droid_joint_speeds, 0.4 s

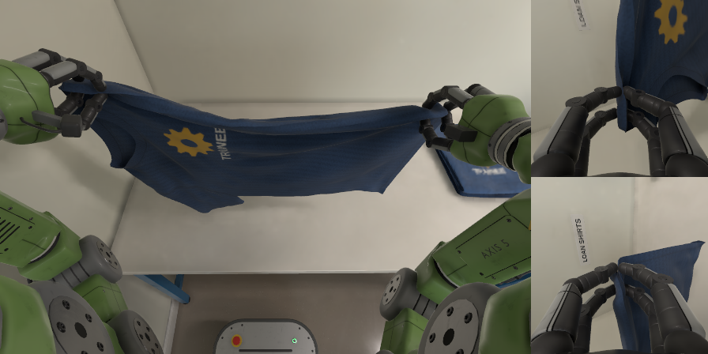R joints 35 -18 71 120 152 149 -66, 445 -298 485, 88 0 -48, -48 0 -88, 0, tips 19 -9 146, 18 6 144, -18 10 146, -18 -10 146. L joints 41 2 65 118 159 164 100, 442 275 539, 89 -17 -42, -37 25 -89, 0, tips 18 10 144, 18 -4 142, -18 -8 143, -18 9 144. Torso joints 752. Base. Head 0 56. Camera 102 0 787, 56 0 -83, 0 -100 0

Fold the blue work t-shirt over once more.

[-0.17, -0.18, -0.20, 0.00, -0.15, -0.14, -0.06, 1.00, 0.000, 0.000, 0.000, 0.000, 0.000, 0.000, 0.000, 0.000, 0.000, 0.000, 0.000, 0.000, -0.23, -0.50, 0.21, -0.23, -0.39, -0.01, -0.36, 1.00, 0.000, 0.000, 0.000, 0.000, 0.000, 0.000, 0.000, 0.000, 0.000, 0.000, 0.000, 0.000, 0.000, 0.000, 0.000, 0.000, 0.00, 0.00]
